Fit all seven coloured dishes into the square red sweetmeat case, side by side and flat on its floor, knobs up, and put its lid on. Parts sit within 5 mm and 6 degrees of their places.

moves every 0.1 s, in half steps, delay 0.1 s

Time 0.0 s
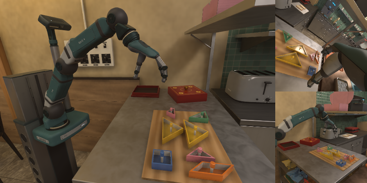C519 R511531383500600500589500455096t515488623i521606624m504606625e414523428

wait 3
Re493484504
Re487474506
R500500500e485470508
R500502500e487470506
Re485466508
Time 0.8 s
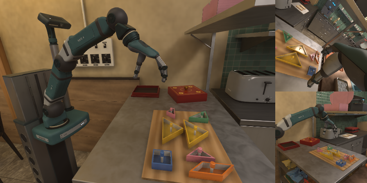C519 R511532383500600500589500455096t515488623i521606624m504606625e411517429

Re485462508
Re485458508
Re485456508
Re485454508
R500502500e487452506
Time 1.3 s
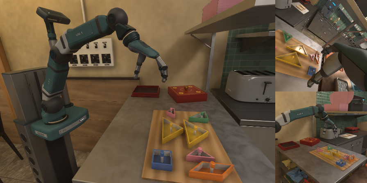C519 R511531383500600500589500455096t515488623i521606624m504606625e407505431

Re487452506
Re490454504
Re493454504
Re493454504
Re494454503
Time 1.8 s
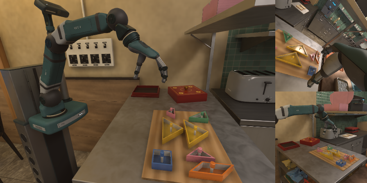C519 R511532383500600500589500455096t515488623i521606624m504606625e405493432

Re494456503
Re496458501
Re499458501
Re499458501
Re500458500
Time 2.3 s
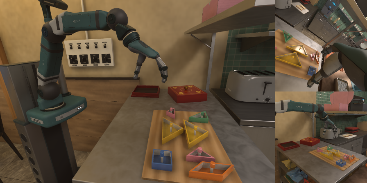C519 R511532383500600500589500455096t515488623i521606624m504606625e404481432

Re500460500
Re501460499
Re501460499
R500498500e503460497
Re503466497
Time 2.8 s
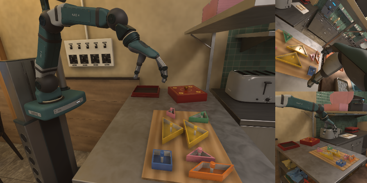C519 R511532383500600500589500455096t515488623i521606624m504606625e404472432

Re501474499
Re501482499
R500498500e501484499
Re501488499
hold
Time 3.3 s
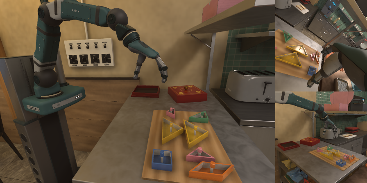C519 R511532383500600500589500455096t515488623i521606624m504606625e405465432

hold
hold
hold
B500500503
B500500514
B500500529
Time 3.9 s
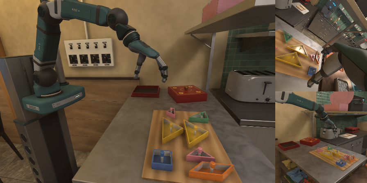C519 R511532384500600500590500456096t515488623i521606624m504606625e405465432

R500498503 B500500543
B500500554
B500500564
R500500500 B500500570
R500500503 B500500572
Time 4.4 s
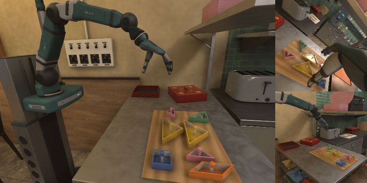C519 R522531416500600500597500474096t515488623i521606624m504606625e409465441

B500500572
B500500568
B500500561
B500500550
R501500499 B500500537
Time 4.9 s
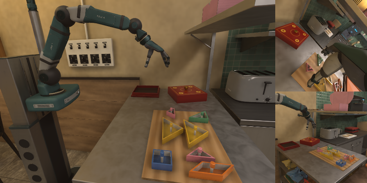C519 R527531461500600500600500501096t515488623i521606624m504606625e411465457

R500500497 B500500523
R500500497 B501500509
R500498497 B510500501
R501500499 B526500498
B540500498
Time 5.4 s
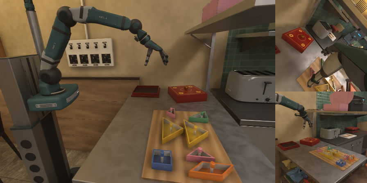C519 R531531468501600500600499505096t515488623i521606624m504606625e416465459

B549500498
B551500498
B546500499
B535500499
B519500499
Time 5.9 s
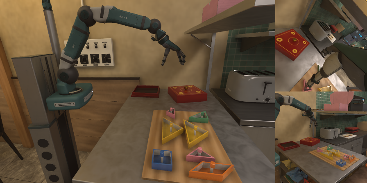C519 R557532468500600500600500504096t515488623i521606624m504606625e440465460

B506500496
B500500488
B499500475
R503502497 B499500463
B500500452
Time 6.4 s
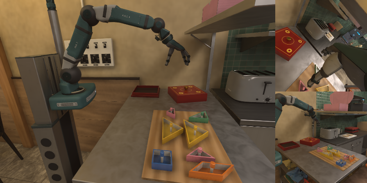C519 R558532456500600500600500497096t515488623i521606624m504606625e441465456

R499498499 B500500442
R500500497 B500500434
B500500428
B500500424
B500500423
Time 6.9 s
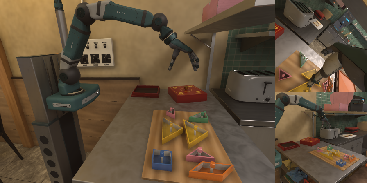C519 R552531414500600500596500472096t515488623i521606624m504606625e439465442

B500500423
B500500426
B500500430
B500500437
B500500446
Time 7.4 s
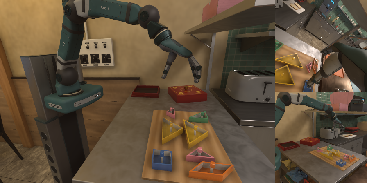C519 R534531371500600500585500448096t515488623i521606624m504606625e433465429

B500500456
B500500467
R501500501 B500500479
hold
R501498501
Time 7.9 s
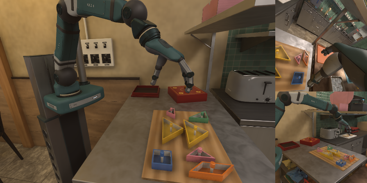C519 R524532356500600500579500439096t515488623i521606624m504606625e430465424

hold
R499500501
hold
R500500500
hold
hold
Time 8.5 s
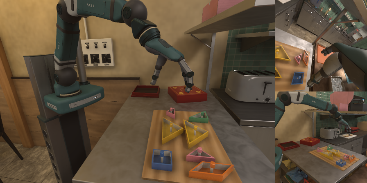C519 R525531356500600500579500439096t515488623i521606624m504606625e430465424

R508510506500498500500t500505501i500495501m500494500
R518524514500496500500t500512501i500488501m500488500
R534546526500492500500t500513501i500486501m500488500
R548564538500490500500t500512500i500489500m500488500
R560580548500488500500t500512500i500489500m500488500
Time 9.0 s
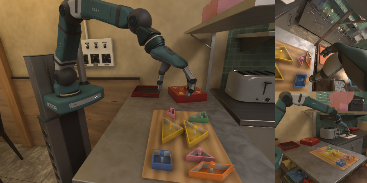C519 R530539360500600500582500443078t515500624i521592626m504594625e433466424

R568590554500486500500t500512500i500489500m500488500
R574596558499484499500t500512500i500489500m500488500
R575596559499484499500t500506500i500494500m500493500
R573596560500484500500t500509499i500495499m500497499
R569596559500486500500t500502500i500496500m500496500
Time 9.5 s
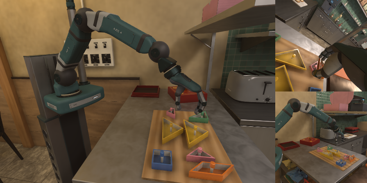C519 R548563375499600500589501455047t515516624i521578626m504578625e447475422

R562584551499488499500t500503500m500496500
R552570542499488499500t501510498i500492499m500496499
R535550530499492499500t500501500i500499500m500499500
R520532519
R508512509
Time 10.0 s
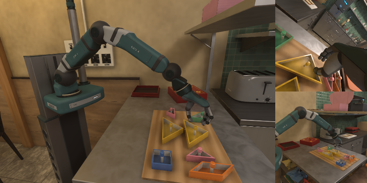C519 R562583386499600499593500464037t515522624i521572625m504574625e462489423

R503502503
hold
hold
R501506504500498500500t500504500i500495500m500495500
R504516510
R505528514t500504500i500494500m500495500
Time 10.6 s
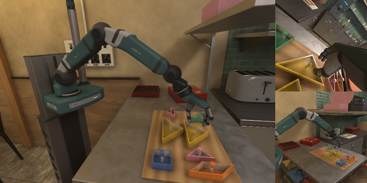C519 R563585387500600499593500464033t515522624i521570626m504571625e463490423

R505538514501500499500t500504500i500494500m500495500
R504540513t500504500i500494500m500495500
R502534509t500504500i500494500m500495500
R501524504t500504500i500494500m500495500
R500512500t500504500i500494500m500495500
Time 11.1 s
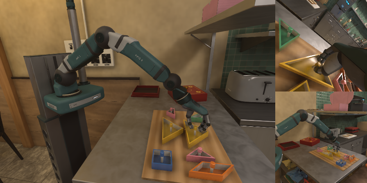C519 R564593390500600500594500465021t515527624i521562626m504564625e465493423

Rt500504500i500494500m500495500
Rt500504500i500494500m500495500
R500500500t500499500i500494500m500495500
Ri500499499m500495500
Rm500495500
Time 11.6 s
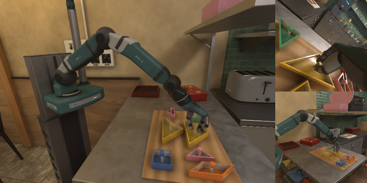C519 R564594390500600500593500465012t515529625i521555627m504556625e466494423

Rt500502500i500498499m500497500
Rt500506499i500493499m500500499
Rt500507499
R500498500i499492498m500500499
R500488500t500506499
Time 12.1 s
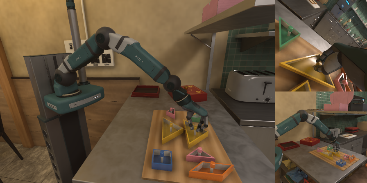C519 R564594390500600500593500465009t515530625i522554626m504554625e466494423

R499476501
R498454504500498500500t501508498
R498438510t502508498
R496436531500494500500t502509498i499493498m500499500
R491446556499490501500t502510497i499492497
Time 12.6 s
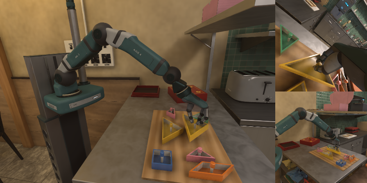C519 R563584392500600500594500466009t514530625i521554626m504553624e463490424

R486466586499486501500t502511497i499491496
R480484607499482501500i499490496m500498499
R480494621499480501500t502512497
R479498626500480500500
R478500628501478501500
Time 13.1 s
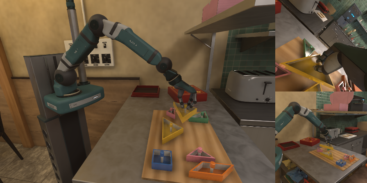C519 R558578421501600498599499483007t515531625i521554626m504553624e456478437

R478500631501478501500
R478498631501478501500
R478500631501478501500
R479500632500478500500
R479500632501478501500
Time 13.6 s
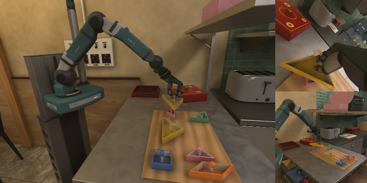C519 R553578451500600499600500502007t515531625i521554626m504553624e453474447

R478500631501478501500
R478502625503478500500
R480512607501482499500
R486524586501486501500
R491540556501492501500
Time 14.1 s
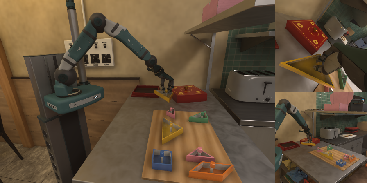C519 R547581484500600499598500522007t515531625i521554626m504553624e452474460

R494552532500496500500
R496556514501498499500
R497552506
R499542501500500500500
R499530499t503512497i499489496
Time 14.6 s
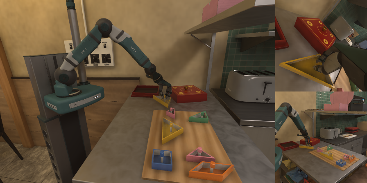C519 R547595488500600500597500524007t515531625i521554626m504553624e458481463

R499518499
R500508500
R500504500
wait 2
Rt502506498i500495498m500499500
Rt500501500i500501500m500501500
Rt500498500i500502500m500502500
